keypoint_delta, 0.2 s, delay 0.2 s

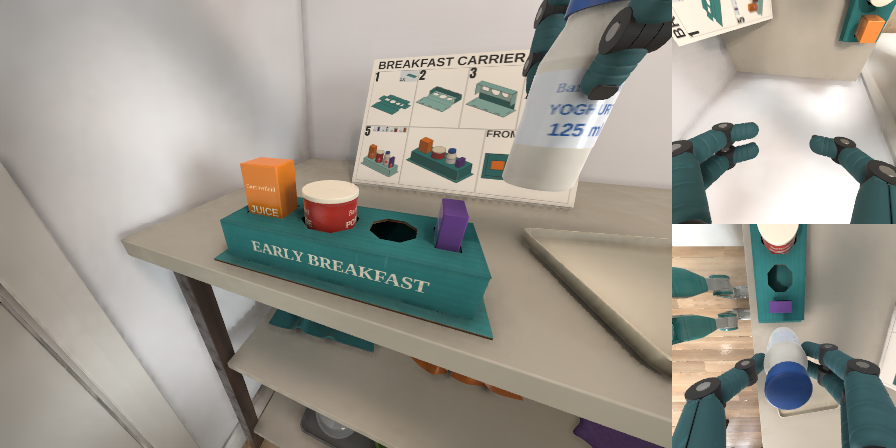R 158 -18 173, 0 100 2, 33 -2 94, 35, tips 0 -26 144, 12 26 146, -12 25 146. L -24 -266 411, -43 82 38, -44 18 -88, 49, tips 0 34 131, 12 -32 132, -12 -33 132. Base. Head 20 28. Camera 170, 0 47 88, 100 0 0

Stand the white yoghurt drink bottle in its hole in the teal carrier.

R404519533505499515496499486t500523491i500480494m500481494 L500500500498502496502500504t500500501i500500500m500499500 B500500500 E501500
